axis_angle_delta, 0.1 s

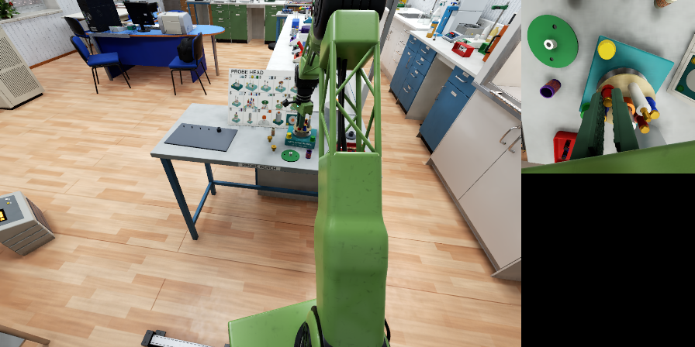R 897 -221 99, 0 -1 -100, 99 11 0, 12. Base. Camera 20 176 679, 71 -16 -69, -22 -97 0

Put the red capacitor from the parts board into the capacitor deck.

position: 0.0 0.0 0.0; rotation: 0.98 -0.19 0.00 0.5; gripper: 2.7
base: 0.0 0.0 0.0
